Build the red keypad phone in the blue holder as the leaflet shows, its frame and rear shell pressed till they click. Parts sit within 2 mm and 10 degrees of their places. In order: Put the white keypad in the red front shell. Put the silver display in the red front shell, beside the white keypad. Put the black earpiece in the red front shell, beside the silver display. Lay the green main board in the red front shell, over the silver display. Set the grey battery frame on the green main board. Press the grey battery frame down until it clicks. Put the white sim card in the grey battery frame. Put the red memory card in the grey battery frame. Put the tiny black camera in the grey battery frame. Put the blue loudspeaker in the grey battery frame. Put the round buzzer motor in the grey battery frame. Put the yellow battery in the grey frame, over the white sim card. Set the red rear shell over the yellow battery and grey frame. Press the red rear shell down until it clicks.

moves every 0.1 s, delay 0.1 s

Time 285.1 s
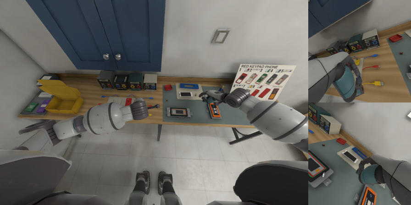C556 R600665358500600500486500599000t544596617i540636650m507550580e660590234 L479665341508600504542500409000t524457633i527429636m509446588e374617281 E502556

L507499500
hold
hold
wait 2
B501498499
B502495498
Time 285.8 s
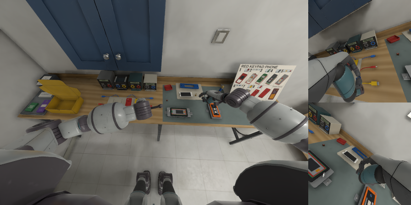C556 R600665358500600500486500599000t544596617i540636650m507550580e660590234 L482665341508600504542500409000t524457633i527429636m509446588e378619283 E502556

B502492497
B503490497
B504487496
B505485495
B505482494
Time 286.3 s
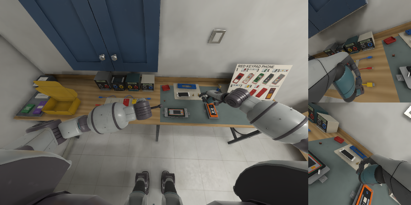C556 R600665358500600500486500599000t544596617i540636650m507550580e659590234 L482665342508600504542500409000t524457633i527429636m509446588e377619282 E502556

B506480493
B507477493
B508475492
B508473491
B509471490
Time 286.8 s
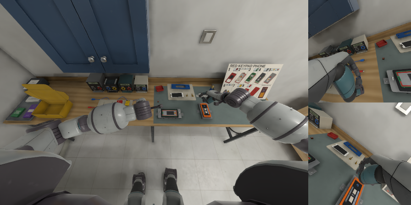C556 R600665358500600500486500599000t544596617i540636650m507550580e659590234 L482665342508600504542500409000t524457633i527429636m509446588e377619282 E502556

B509469490
B510468489
B510466488
B511464488
B512462488
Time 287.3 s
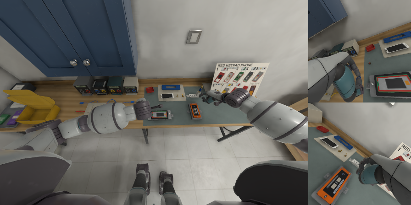C556 R600665358500600500486500599000t544596617i540636650m507550580e658590234 L482665341508600504542500409000t524457633i527429636m509446588e376619282 E502556

B512461487
B512460486
B512460486
B512459486
B513458486
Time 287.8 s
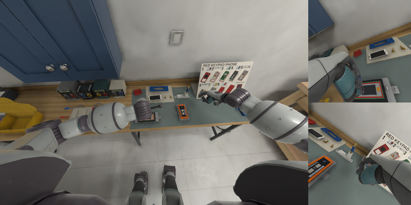C556 R600665358500600500486500599000t544596617i540636650m507550580e658590234 L482665341508600504542500409000t524457633i527429636m509446588e376619281 E502556

B513457486
B513457486
B513456485
B513456485
B513457485
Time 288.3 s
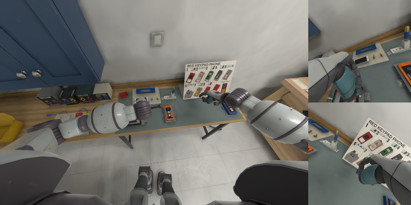C556 R600665358500600500486500599000t544596617i540636650m507550580e658590234 L482665341508600504542500409000t524457633i527429636m509446588e375619281 E502556

B513457486
B513458486
B513458486
B512459486
B512460487
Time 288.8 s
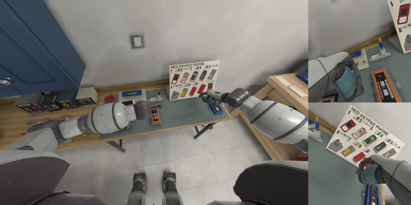C556 R600665358500600500486500599000t544596617i540636650m507550580e658590234 L482665341508600504542500409000t524457633i527429636m509446588e376619281 E502556

B512461487
B511462487
B511464488
B511465489
B510467489
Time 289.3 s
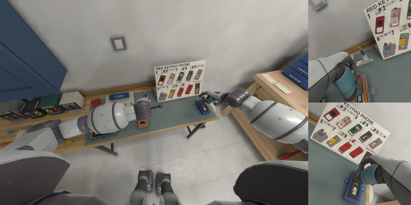C556 R600665358500600500486500599000t544596617i540636650m507550580e658590234 L482665341508600504542500409000t524457633i527429636m509446588e376619282 E502556

B509469489
B509471490
B509472491
B508474492
B507477492
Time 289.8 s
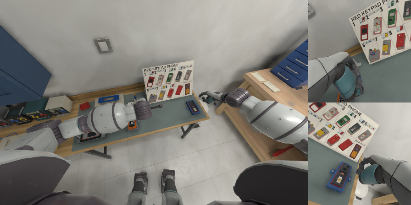C556 R600665358500600500486500599000t544596617i540636650m507550580e659590234 L482665342508600504542500409000t524457633i527429636m509446588e376619282 E502556

B506480493
B505482494
B505484495
B504486495
B504489496
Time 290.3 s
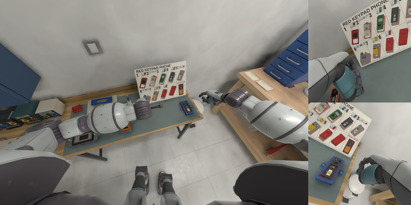C556 R600665358500600500486500599000t544596617i540636650m507550580e659590234 L482665342508600504542500409000t524457633i527429636m509446588e377619282 E502556

B503492497
B502495498
hold
hold
R501499500 L501500500
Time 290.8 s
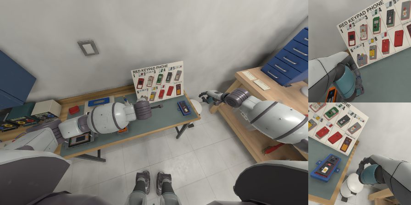C556 R600665358500600500486500599000t544596617i540636650m507550580e660590234 L482665341508600504542500409000t524457633i527429636m509446588e378619283 E502556

R506499502 L507501502
R514498505 L515502505
R525496508 L526503508
R534494510 L536504511e534512518
R539493512 L545506514e544513522
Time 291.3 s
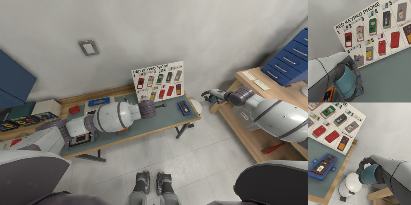C556 R607664360500600500485500599000t544596617i540636650m507550580e661588234 L489666344508600503542500409000t524457633i527429636m509446588e384621285 E502556

R539493512 L551506516e549513522
R535494510500499500500 L554506516500501500500e552512521
R529494508 L554506517e552509519
R520497506 L553507516e551507517
R513497504 L553506516501501500500e551505516
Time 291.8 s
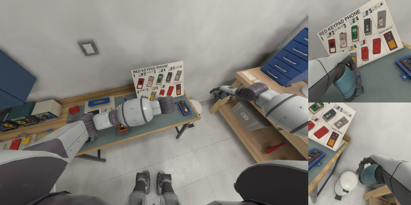C556 R624661365500600500484500599000t544596617i540636650m507550580e664580234 L515669352508600503542499409000t524457633i527429636m509446588e408627296 E502556

R506499502 L553506516e551503514
L553507516e551502513
L553506517501501499500e551499511
L553507516e551497509
R500499500 L549506515e548495507
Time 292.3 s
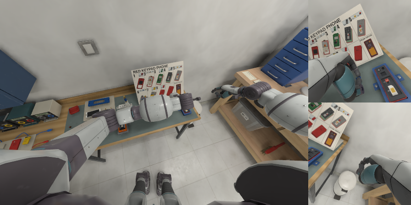C556 R626660366500600500484500599000t544596617i540636650m507550580e664579235 L542672360508600503540500409000t524457633i527429636m509446588e435628304 E502556

L544506514e544495506
L534510511
L524514508
L512514504
L504512501
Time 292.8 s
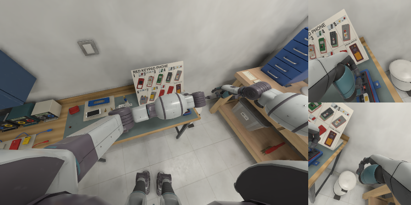C556 R626660366500600500485500599000t544596617i540636650m507550580e664579235 L560677366508600503540500408000t524457633i527429636m509446588e455626306 E502556

L500508500
hold
hold
hold
hold
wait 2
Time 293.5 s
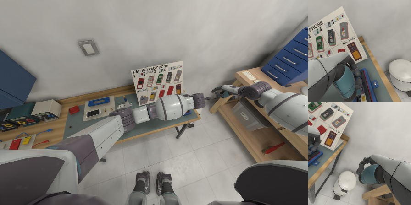C556 R626660366500600500484500599000t544596617i540636650m507550580e664579235 L561680367508600504540500408000t524457633i527429636m509446588e457627305 E502556

L500502500500503500500
L499505500500505500500
L499506500
L499505500t499499500
Lt500499500i500501500
Lt500501500i500499500
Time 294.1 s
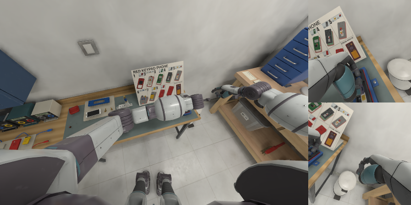C556 R626660366500600500484500599000t544596617i540636650m507550580e665579235 L561682367508600503536500407000t524457633i527429636m509446588e455628305 E502556

hold
Lt500502500i500498500
Lt500502500
Lt500502500i499498500
Lt500501500
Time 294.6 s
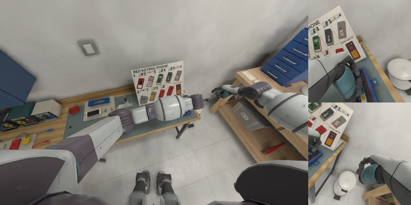C556 R626660366500600500484500599000t544596617i540636650m507550580e665579235 L560682367508600503536500407002t524458633i527427636m509446588e455628305 E502556

Li500499500
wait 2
L499493500
L495485499500501500500e493495506
L482480495500502500500i500498500m500500502e478495506
L468482490500504500500t500498500i500500499m500500503e461498503
L454487485499511500500m500500504e442499500
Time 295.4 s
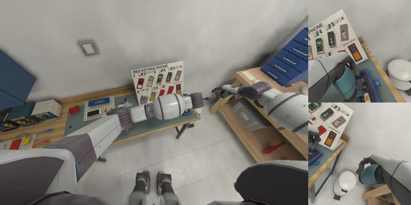C556 R626660366500600500484500599000t544596617i540636650m507550580e664579235 L557677366508600504535500406004t524459633i527425636m509446588e451626306 E502556

R498500499 L446490483499518500500i500501500e427495499
R495500497 L442492483499525500500e415487497
R489502494 L443492483499529500500e411479495
R481505489 L443492482499533500500e410470493
R475508484 L443491482499535499500e411463490
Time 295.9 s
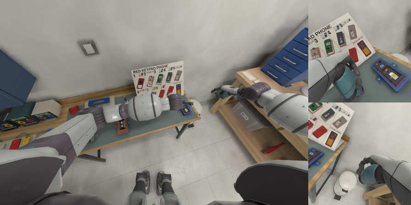C556 R624660365500600500484500599000t544596617i540636650m507550580e665579234 L532671358508600501503501400002t524458633i527426636m509446592e415622305 E502556

R471508481 L442492482499535499500e415457486
R471507481 L443491483499532499500e422453483
R474506484 L446491484499527499500e434454482
R480507486 L450493485498521499500
R486505491 L458495487498514499500
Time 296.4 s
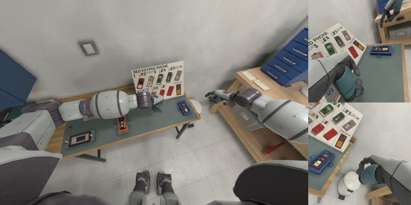C556 R611664357500600500485500599000t544596617i540636650m507550580e664581231 L504667349507600497450501414001t524458633i527426636m509446592e375602298 E502556

R491502494 L467495490499509499500
R495501497 L477496492
L484498495499502500500
L492499498
hold
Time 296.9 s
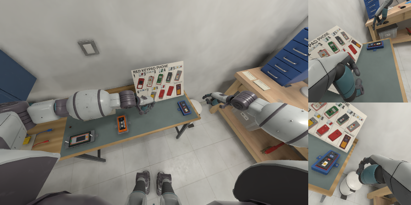C556 R607665354500600500485500599000t544596617i540636650m507550580e664582230 L489665343507600495437501422001t524458633i527426636m509446592e360591290 E502556

hold
hold
hold
hold
B500501500
B499503501
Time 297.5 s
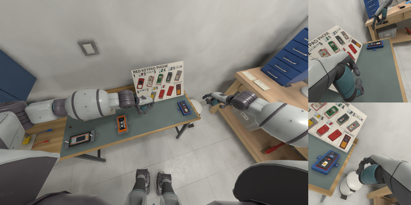C556 R607665354500600500485500599000t544596617i540636650m507550580e664582230 L488665343507600495437500422001t524458633i527426636m509446592e359590289 E502556

B498506502
B497508502
B497511503
B496514503
B495516504
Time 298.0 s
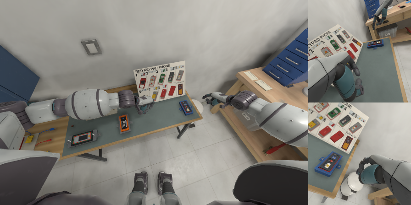C556 R606665354500600500485500599000t544596617i540636650m507550580e664582230 L488665343507600495437500422001t524458633i527426636m509446592e360590290 E502556

B494518505
B494520506
B493523506
B493525506
B492527507
